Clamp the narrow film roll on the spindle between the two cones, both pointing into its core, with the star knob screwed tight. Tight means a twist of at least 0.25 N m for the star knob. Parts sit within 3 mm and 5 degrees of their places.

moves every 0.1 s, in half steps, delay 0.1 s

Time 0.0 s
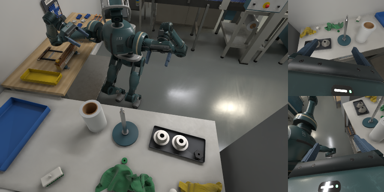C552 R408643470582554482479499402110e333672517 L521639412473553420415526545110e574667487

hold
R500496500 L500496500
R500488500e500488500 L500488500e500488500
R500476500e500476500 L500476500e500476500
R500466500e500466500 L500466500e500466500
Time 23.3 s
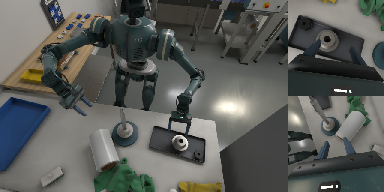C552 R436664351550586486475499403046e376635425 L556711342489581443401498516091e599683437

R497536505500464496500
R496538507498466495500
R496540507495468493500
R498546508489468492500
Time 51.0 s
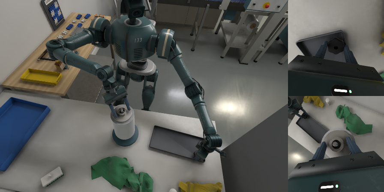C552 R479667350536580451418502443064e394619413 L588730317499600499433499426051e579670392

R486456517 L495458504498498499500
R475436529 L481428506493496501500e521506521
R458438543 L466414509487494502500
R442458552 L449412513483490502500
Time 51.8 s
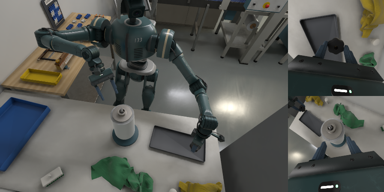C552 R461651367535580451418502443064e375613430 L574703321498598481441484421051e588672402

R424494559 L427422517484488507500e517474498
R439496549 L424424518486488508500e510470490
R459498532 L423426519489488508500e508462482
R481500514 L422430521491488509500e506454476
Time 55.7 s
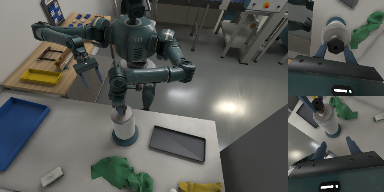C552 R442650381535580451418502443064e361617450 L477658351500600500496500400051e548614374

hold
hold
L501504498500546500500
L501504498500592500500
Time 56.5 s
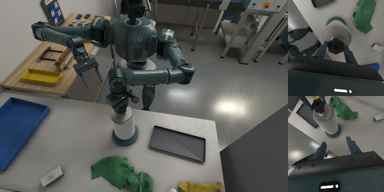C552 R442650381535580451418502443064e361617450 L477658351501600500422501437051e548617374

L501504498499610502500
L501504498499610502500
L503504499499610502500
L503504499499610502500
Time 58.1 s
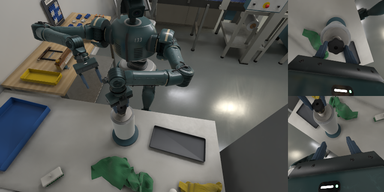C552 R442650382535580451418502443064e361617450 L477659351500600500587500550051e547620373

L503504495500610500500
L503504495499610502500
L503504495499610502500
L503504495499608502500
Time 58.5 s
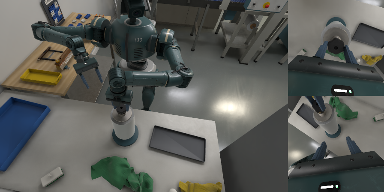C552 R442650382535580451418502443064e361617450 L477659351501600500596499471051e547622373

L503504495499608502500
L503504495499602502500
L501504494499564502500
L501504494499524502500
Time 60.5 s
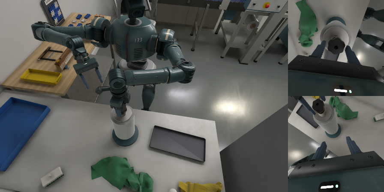C552 R442650381535580451418502443064e361617450 L477659351501600500513500599063e548615374

L500500500500392500500
L500500500500390500500
L499500502500390500500
L499500502500390500500e500482504
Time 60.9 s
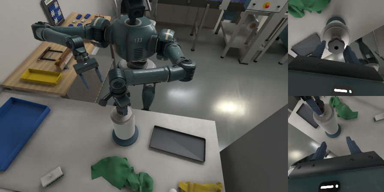C552 R442650381535580451418502443064e361617450 L477659351500600500436500576063e548613375

L500500500500390500500
L500500500500390500500
L500502500501392498500
L500500500501392498500
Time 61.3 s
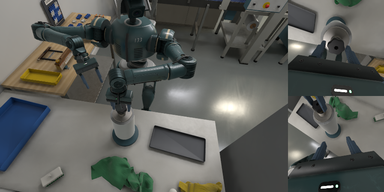C552 R442650381535580451418502443064e361617450 L477659351500600500400500504063e548610376

L499500502500390500500
L499500502500390500500
L500500500500390500500e499482506
L500500500500390500500
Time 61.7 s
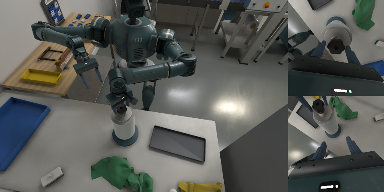C552 R442650381535580451418502443064e361617450 L477659351500600500430500429063e548607377

L499500502501390498500
L499500502503398499500
L500500500500436500500
hold
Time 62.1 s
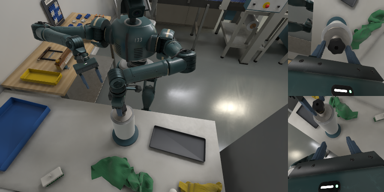C552 R442650381535580451418502443064e361617450 L477659351500600500499500400063e547603378

hold
hold
L500500500500546500460
L500500500500592500460
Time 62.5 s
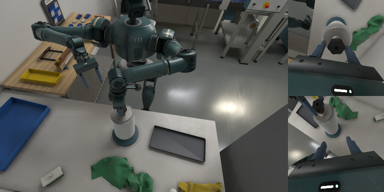C552 R442650381535580451418502443064e361617450 L477659351501600500499500400063e547603378

L501500498500608500460
L501500498499608502500e503514495
L500500500499608502500
L500500500500610500500
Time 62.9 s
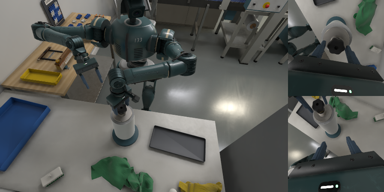C552 R442650381535580451418502443064e361617450 L477659351500600500427500432058e548606377

L500502500500610500460
L501500503500610500490
L501500503500608500490e499508497
L501500503500608500490
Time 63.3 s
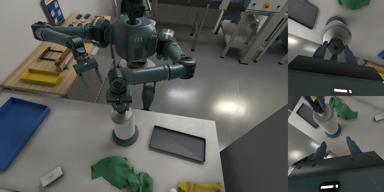C552 R442650381535580451418502443064e361617450 L477659351500600500400500509052e548610376

L502500501500610500500
L502500501500610500500
L502500501500608500500
L502500501500610500500
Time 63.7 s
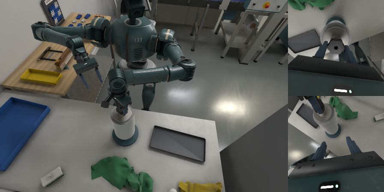C552 R442650381535580451418502443064e361617450 L477659351501600500439500579052e548612375

L502500501499610502500
L502500501499608502500e501506498
L502500501500608500500
L502500501500610500500
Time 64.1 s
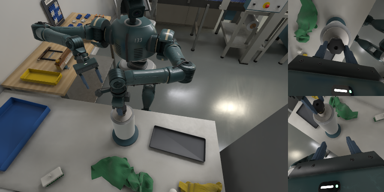C552 R442650381535580451418502443064e361617450 L477659351500600500527500596052e548615374

L502500501500610500500
L502500501500608500500
L502500501499608502500
L502500501499610502500e503502499
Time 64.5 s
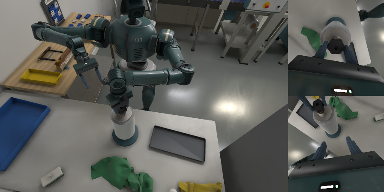C552 R442650381535580451418502443064e361617450 L477659351501600500584499554052e548617374

L502500501499610502500
L502500501499608502500
L502500501499608502500
L502500501499610502500
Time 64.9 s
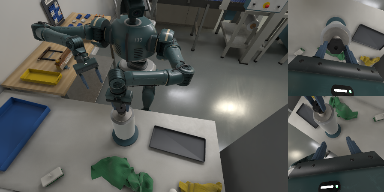C552 R442650381535580451418502443064e361617450 L477660351501600500597499475052e547618373

L502500501499610502500
L502500501501602503500
L502500501501564503500
hold
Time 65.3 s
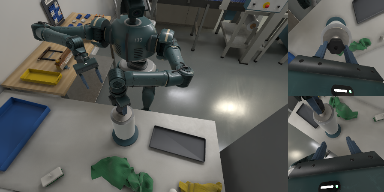C552 R442650381535580451418502443064e361617450 L477660351501600499550499414052e547621373

hold
L502500501502500501500
hold
L502500501502492501512
L502500501502452501500
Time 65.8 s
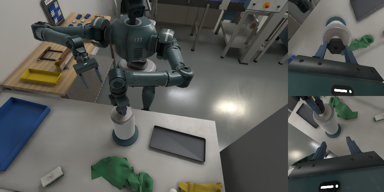C552 R442650381535580451418502443064e361617450 L477660351501600499549499413052e547621373

L502500501502412501500
L500500500502394501500e499486502
L498500499502392501500
L500498500500392500500
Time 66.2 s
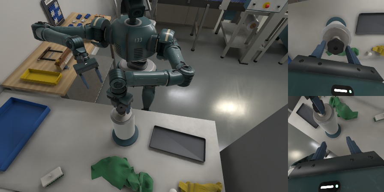C552 R442650381535580451418502443064e361617450 L477660351500600500592500460064e548619373

L500500500500390500500
L500500500500390500500
L500500500500392500500
L500500500500392500500
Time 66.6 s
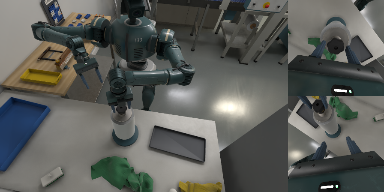C552 R442650381535580451418502443064e361617450 L477660351500600500591500541064e548618374

L500500500502392501500
L500500500502390501500
L500500500501390498500e500482504
L500500500501392498500
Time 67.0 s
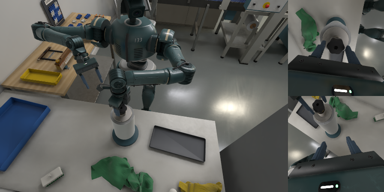C552 R442650381535580451418502443064e361617450 L477660351500600500521500598064e548615374

L499498502500392500500
L500500500500392500500
L500500500500392500500
L500500500500390500500
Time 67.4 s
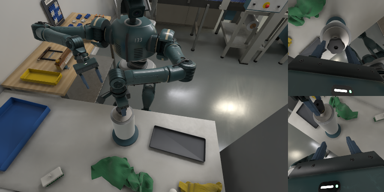C552 R442650381535580451418502443064e361617450 L477659351500600500452500588064e548613375

L499500502500390500500
L500500500501392498500
L500500500501392498500
L500500500500392500500e500484504
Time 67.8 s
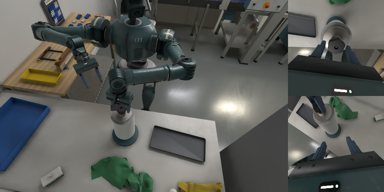C552 R442650381535580451418502443064e361617450 L477659351501600500403501524064e548611375

L499502502500392500500
L500500500500392500500
L500500500500392500500
L500500500501390498500
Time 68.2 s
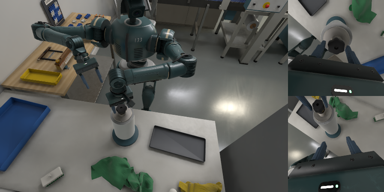C552 R442650381535580451418502443064e361617450 L477659351500600500417500445064e548608376

L499500502501390498500e496480507
L499500502500392500500
L500500500500400500500
L500500500500436500500
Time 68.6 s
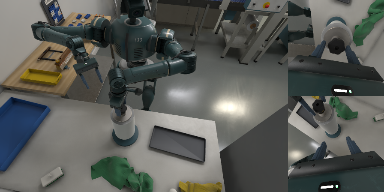C552 R442650381535580451418502443064e361617450 L477659351500600500484500401064e548604377

hold
hold
hold
L500500500502546501460
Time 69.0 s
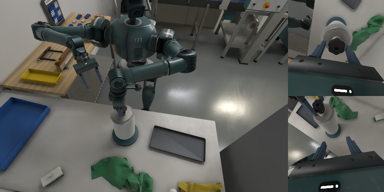C552 R442650381535580451418502443064e361617450 L477659351500600500502500400064e548603378

L501500498500592500460
L501500498500608500460
L499500502500610500460
L499500502500610500490
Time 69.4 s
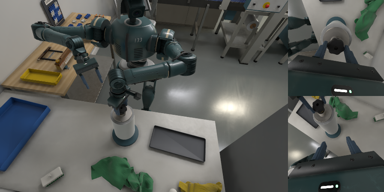C552 R442650381535580451418502443064e361617450 L477660351501600500441500419053e548606377

L499500502502608501490e504512497
L501500503501608503490
L501500503499610502500
L501500503499610502500
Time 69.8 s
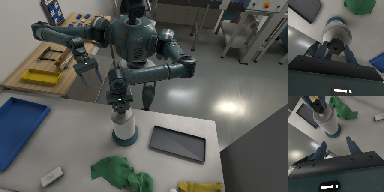C552 R442650381535580451418502443064e361617450 L477660351501600500401501488053e548609376

L501500503499610502500
L501500503499610502500
L501500503501610503500
L501500503502608501500e501506498
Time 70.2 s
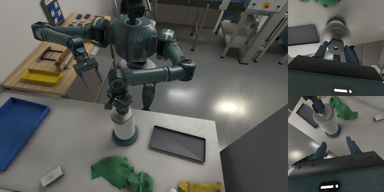C552 R442650381535580451418502443064e361617450 L477660351501600499424501565053e548612375

L501500503502608501500
L502500501502610501500
L502498501502610501500
L502498501502610501500
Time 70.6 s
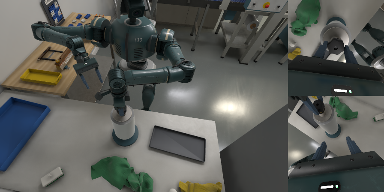C552 R442650381535580451418502443064e361617450 L477660351501600499497501600053e548614374

L502498501502608501500
L502498501500608500500
L502498501500610500500
L503498499500610500500
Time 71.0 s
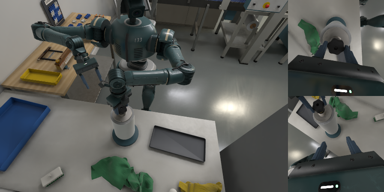C552 R442650381535580451418502443064e361617450 L477660351501600500571500570053e548617374

L503498499500610500500e500502500
L503498499500608500500
L501498498500608500500
L501498498500608500500
